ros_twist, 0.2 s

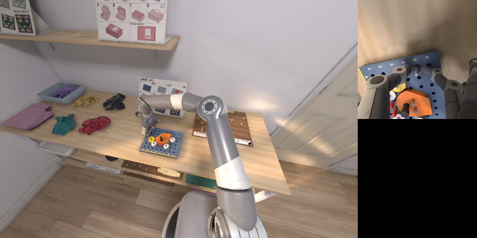R 511 499 49, 0 7 -100, 97 -26 -2, 22, tips 0 -25 176, 30 116 164, 0 21 178, -30 117 164. Base. Camera 18 174 758, 67 15 -72, 21 -98 0

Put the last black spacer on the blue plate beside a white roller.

twist: {linear: {x: 0.000, y: 0.000, z: 0.000}, angular: {x: 0.00, y: 0.00, z: 0.00}}
gripper: {position: 0.022}
thumb: {thumb_x: 0.000, thumb_y: 0.000, thumb_z: 0.000}
index: {index_x: 0.000, index_y: 0.013, index_z: -0.013}
middle: {middle_x: 0.000, middle_y: 0.000, middle_z: 0.000}
ring: {ring_x: 0.000, ring_y: 0.010, ring_z: -0.006}
cmd_vel: {linear: {x: 0.000, y: 0.000}, angular: {z: 0.00}}
